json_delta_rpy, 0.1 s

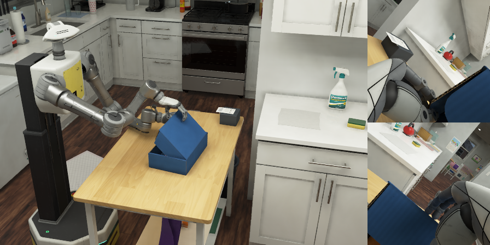R 696 47 203, 23 0 -97, 97 -1 23, 65, tips 12 10 134, 25 91 136, 6 91 135, -12 92 131. L 716 149 126, 83 -54 -16, -54 -84 0, 0, tips 17 -39 134, 25 -56 135, 7 -56 134, -12 -49 130. Base. Camera 1169 -2017 1245, -18 87 -45, 98 21 0

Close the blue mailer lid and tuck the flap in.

{"right": {"position": {"x": 0.5, "y": 0.4, "z": -0.7}, "grip": 0.48}}
